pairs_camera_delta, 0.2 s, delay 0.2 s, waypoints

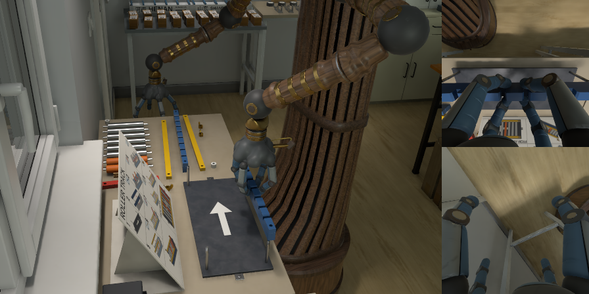R -322 -155 2373, -3 86 51, 44 47 -76, 195, tips 0 -110 179, 109 0 179, 0 109 179, -109 0 179. L 94 124 1447, -3 86 51, 82 31 -47, 27, tips 0 27 177, 26 0 177, -1 -20 178, -20 -1 178. Base. Camera 1753, 3 -86 -51

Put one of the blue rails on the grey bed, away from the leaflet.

R: position x=+0 y=+0 z=+1 rotation rx=+0.0 ry=+0.0 rz=+0.0 index index_x=+0 index_y=+0 index_z=+0 middle middle_x=+0 middle_y=+0 middle_z=+0 ring ring_x=+0 ring_y=+0 ring_z=+0 | L: position x=-1 y=+4 z=+3 rotation rx=+0.4 ry=+0.4 rz=+0.4 grip=-14 thumb thumb_x=-1 thumb_y=-13 thumb_z=-7 index index_x=-17 index_y=-9 index_z=-9 middle middle_x=+9 middle_y=+15 middle_z=-8 ring ring_x=+15 ring_y=+9 ring_z=-8 | base forward=+0 left=+0 turn_left=+0.0
